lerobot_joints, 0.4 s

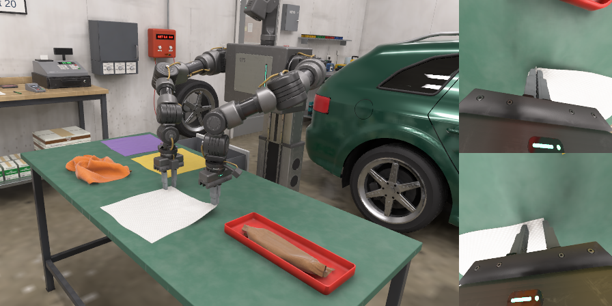R joints 83 -3 -119 66 -58 5 72, 549 -18 814, 0 5 -100, -100 0 0, 30. L joints 87 28 -116 84 -62 5 58, 542 247 847, -7 -5 -100, 100 1 -7, 2. Torso joints 785. Base. Camera 1292 1080 1389, -66 -68 -31, -73 68 5
{"right_j1.pos": 82.7, "right_j2.pos": -3.3, "right_j3.pos": -118.8, "right_j4.pos": 65.6, "right_j5.pos": -58.3, "right_j6.pos": 5.5, "right_j7.pos": 72.0, "right_grip.pos": 27, "left_j1.pos": 87.1, "left_j2.pos": 27.8, "left_j3.pos": -116.2, "left_j4.pos": 83.9, "left_j5.pos": -62.0, "left_j6.pos": 5.0, "left_j7.pos": 57.7, "left_grip.pos": 2, "t1.pos": 785.2, "forward.pos": 0.0, "left.pos": 0.0, "turn_left.pos": 0.0}

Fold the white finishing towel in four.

{"right_j1.pos": 82.5, "right_j2.pos": -3.6, "right_j3.pos": -119.0, "right_j4.pos": 64.8, "right_j5.pos": -58.2, "right_j6.pos": 5.6, "right_j7.pos": 71.7, "right_grip.pos": 20, "left_j1.pos": 87.1, "left_j2.pos": 27.8, "left_j3.pos": -116.2, "left_j4.pos": 83.8, "left_j5.pos": -62.0, "left_j6.pos": 5.1, "left_j7.pos": 57.6, "left_grip.pos": 0, "t1.pos": 784.9, "forward.pos": 0.0, "left.pos": 0.0, "turn_left.pos": 0.0}
